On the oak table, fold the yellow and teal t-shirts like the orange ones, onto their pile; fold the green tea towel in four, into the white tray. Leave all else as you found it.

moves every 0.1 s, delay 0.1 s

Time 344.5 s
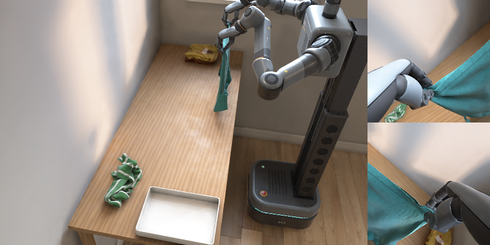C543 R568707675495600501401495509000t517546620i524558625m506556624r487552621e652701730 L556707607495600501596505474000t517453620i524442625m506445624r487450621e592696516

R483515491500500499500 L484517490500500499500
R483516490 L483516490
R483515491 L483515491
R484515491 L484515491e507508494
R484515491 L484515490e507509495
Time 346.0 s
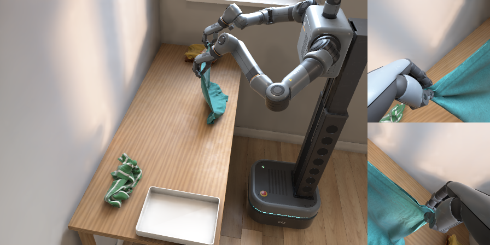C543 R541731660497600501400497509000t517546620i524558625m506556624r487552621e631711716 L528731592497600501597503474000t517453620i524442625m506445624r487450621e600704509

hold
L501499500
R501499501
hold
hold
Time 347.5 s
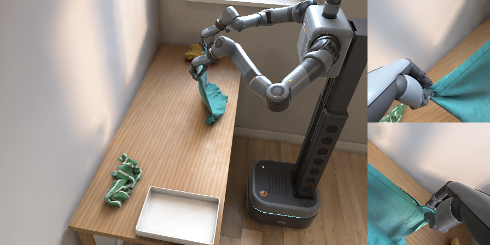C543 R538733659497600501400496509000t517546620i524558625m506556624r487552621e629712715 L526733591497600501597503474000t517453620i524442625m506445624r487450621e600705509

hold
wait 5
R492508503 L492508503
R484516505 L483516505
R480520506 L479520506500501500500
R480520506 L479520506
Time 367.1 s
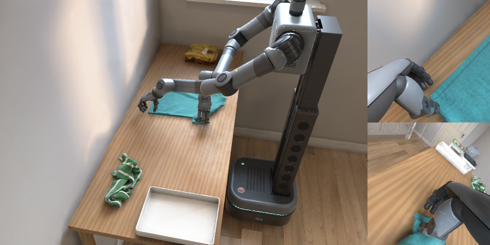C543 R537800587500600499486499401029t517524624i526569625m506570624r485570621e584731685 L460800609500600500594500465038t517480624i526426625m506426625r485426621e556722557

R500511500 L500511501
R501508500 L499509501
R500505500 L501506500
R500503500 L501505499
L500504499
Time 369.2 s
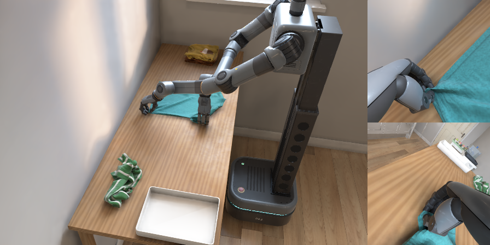C543 R537805587499600499486499401003t518541620i525558623m506562623r486560621e585732683 L460805609500600500594500465002t518458619i525441622m506437623r486438621e556723563

Rt499494502i500502501r500498500 L500503499500500500500t499507503m500500501
Rt499494502 L500504499i500498501r500503500
Ri500502501 L501504499t499506502i500498501r500501500
Rt500493502i500503501m500501501r500503500 Lt499508502i500496501m500498501r500497500
Rt500491503i500505501m500502501r499506500 Lt499511502i501494501m500497500r499493500
R499503502r499506500 Lt499511502i501494501m500496500r499492500
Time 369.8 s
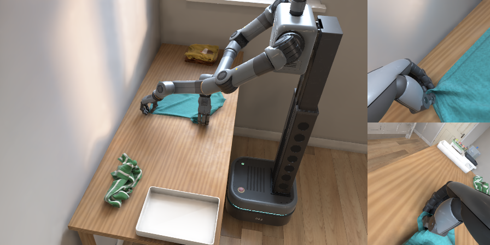C543 R537805587499600499486499401007t517538621i525559624m506563624r486559621e585732683 L460804609500600501594500465009t517463621i525439624m506437624r486440621e556723563

Rt499491502i500505500 L500504499t499511502i501494501m500497500
Rt499491502i500502500 Lt500510502
Rt499492502i500499500m500498500r500499500 Lt500502501i500499500r500504500
R500503502t499495501i500501500m500499499r500498500 Lt500494499i500504499m500502500r501506500
Rt500502499i500498499m500498499r500495500 Lt501487497i499509498m500504499
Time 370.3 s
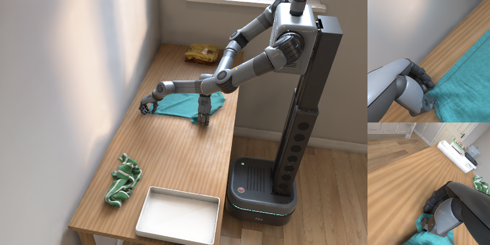C543 R537805587499600499486499401014t517534623i525564625m506564625r486564621e585732683 L459804609500600501594500465020t517470623i525433624m506433624r486434621e556722563

Rt501508498i500496499m500498499 Lt502481494i499511497m500506498
Rt502515496i499492498m500496499 L500503499t503476490i499514495m500507497
R499503500t503522492i499488496m500494498 L500502500t502483492m500506498r500501500
Rt503525488i499486494m500492497r500499500 L500503500t503481491i499512495m500506498r500502500
Rt503520490i499487495r500498500 Lt503480490i499513495m500506498
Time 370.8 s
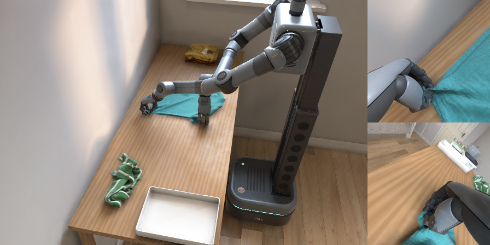C543 R537805587499600500486499401000t518544620i525558623m506559623r486559621e585732683 L460805609500600500594500465000t517456619i525442622m506439622r486439621e556723562

Rt503517492i499488496 Lt503481491m500506498r500502500
R499502500t503514493m500496499r500498500 Lt503483492i499513496
R499503500t503512495i499490497r500498500 Lt503484493i499512496m500506499r500502500
Rt502509496i499491497m500497499r500498500 Lt502486495i499511497m500505499
Rt502512495i499490497m500496499 Lt503481491i499514495m500507498r500502500
Rr500499500
Rt504521490i499485494m500493498 Lt504477488i499517493m500508496r500502500
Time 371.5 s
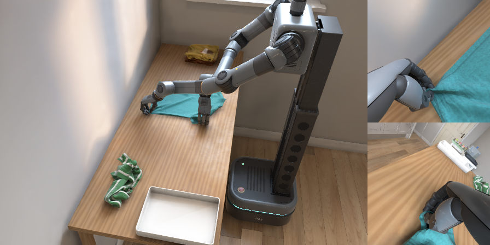C543 R537805587499600499486499401000t517546620i524558624m506556623r487555621e585732683 L460804609500600501594500465000t517456620i525442624m506441623r487444621e556723563

R499503501t504523488i499484493m500493497r500499500 Lm500508497
Rt504524488i499483493m500492497
Rt505524487m500492496r500499500 Lt504476488i499518493m500508497
Rr500499500
Rt505524487i499482492m500491496r500498500 L500503499t504476487m500508496r500501500
Lt504475487i498519492m500509496
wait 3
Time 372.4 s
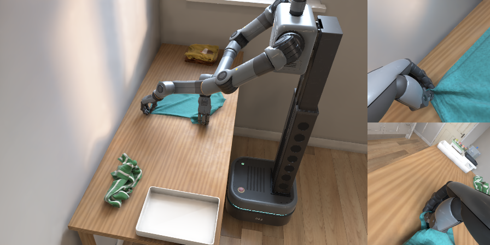C543 R537805587499600499486499401000t517546620i524557624m506556624r487553621e585732683 L460804609500600501594500465000t517455620i525442624m506442623r487446621e556723562

hold
R501495498501503500500 L500502499r500501500
R503488496501505500500 L500501499
R503484493501505500500 L500499499
R503485492500505499500 L500498498
R503487490500505500500 L500498498
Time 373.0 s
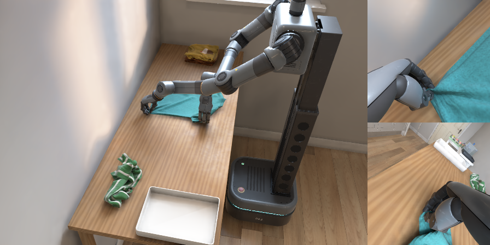C543 R538800585500600500480500402000t516546620i524558624m506556624r487552621e586733683 L460804609500600500594500465000t517455620i525441624m506442623r487447621e556723561

R503490489500505500500 L500497499499499500500
R502492488501507500500 L500497500
R502494487500509500500 L500498500500500500500
R502496486500511500500 L500498499
R501498485500512500500 L500498499
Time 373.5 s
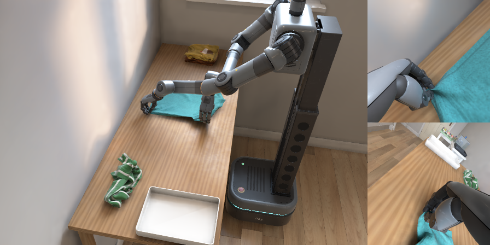C543 R540796579500600501467501406000t516546620i524558624m506556624r487552621e588735680 L460803608500600500594500466000t516455620i525441624m506442623r487447621e556723560

R500498484500513500500 L500498499
R500499483500513500500 L500499499
R501499489500508500500
R501500496t505524487
hold
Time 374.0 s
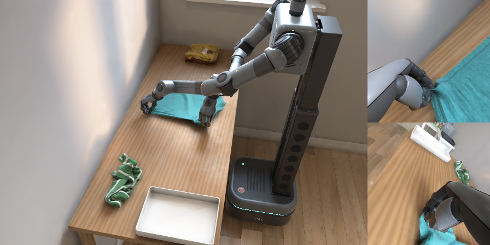C543 R540795572501600501449501414000t516546620i524558624m506556624r487553621e592739672 L460802608500600500594500466000t516455620i525441624m506442623r487447621e556723559

hold
hold
hold
hold
R501501500
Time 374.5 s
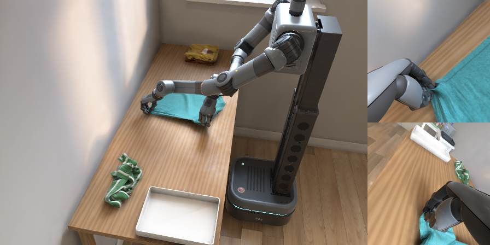C543 R540795572501600501449501414000t517547620i524558624m506556624r487553621e592740672 L460802608500600500594500466000t516455620i525441624m506442623r487447621e556723559

hold
hold
hold
hold
L500499500e496494498
Le492489495
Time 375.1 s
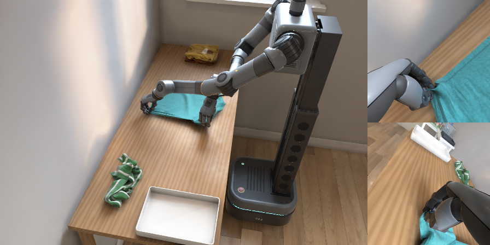C543 R540795572501600501449501414000t516547620i524558624m506556624r487553621e592739672 L460802608500600500594500466000t516455620i525441624m506442623r487447621e556722558

Le493489496
L499500500e495491498
R499493501 L500498500e495493497
R498484504 L500495500e497495494
R498478506500500501500 L501494501
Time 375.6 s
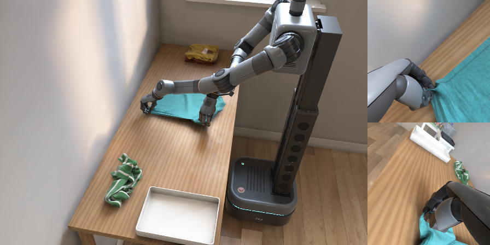C543 R539793572501600500449501414000t516547620i524558624m506556624r487553621e592739672 L460802608501600500594499466000t516455620i525441624m506442623r487447621e553718557

R498478507 L501494501
R498478508 L501494502500501501500
R498479508500499500500 L501494501
R498479508 L501494502499500500500
R499479509 L501495502498500500500
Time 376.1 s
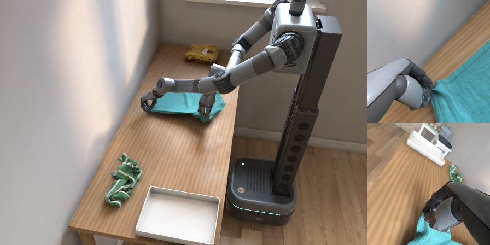C543 R538781576499600500450500413000t516547620i524558624m506556624r487553621e590737677 L460799608500600499594500465000t516455620i525441624m506442623r487447621e553716553

R499479510 L501495503497500501500
R499480511 L501495502497500501500
R500480511 L501494503497500500500
R500481511 L502495503497500500500
R501487508 L501497503
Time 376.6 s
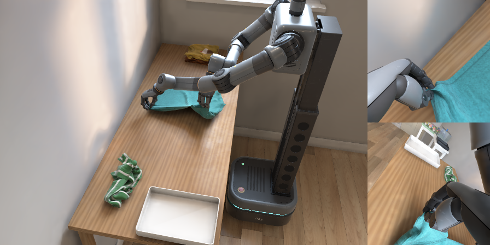C543 R538769583500600500450500413000t516547620i524558624m506556624r487553621e588734683 L461795610499600494594499465000t516455620i525441624m506442623r487447621e552715553

R500494503
hold
R500500500
hold
hold
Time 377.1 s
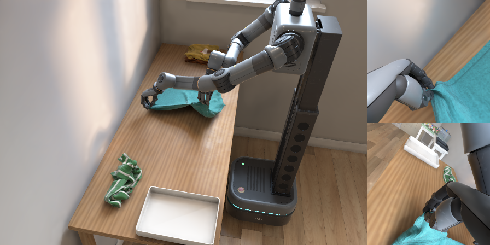C543 R538768583500600500450500413000t516547620i524558624m506556624r487553621e588734684 L461795610499600493594499465000t516455620i525441624m506442623r487447621e552715553

hold
hold
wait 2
R501496504494500503500 L501498500
R501491509488501507500 L502497501
R502489513486501508500 L502496501
